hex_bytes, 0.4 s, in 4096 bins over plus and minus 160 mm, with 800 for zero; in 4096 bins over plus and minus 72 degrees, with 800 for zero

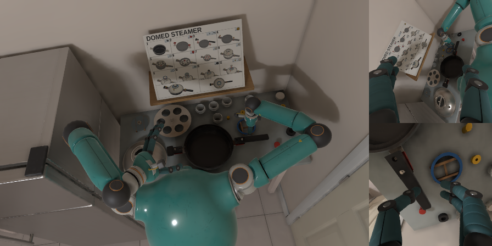R 197 1217 694, 4 100 7, 19 -8 98, 39, tips 0 -29 145, 12 28 146, -12 27 146. L -144 745 369, 47 45 75, 37 68 -64, 126, tips 0 75 145, 12 -74 147, -12 -74 147. Base. Camera 2178, -10 85 52, 99 12 0

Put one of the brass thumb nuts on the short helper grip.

8E59CC8A07858268ABAFD800800800800800800800800800800800800800800800000800800800800800800800800800800800800
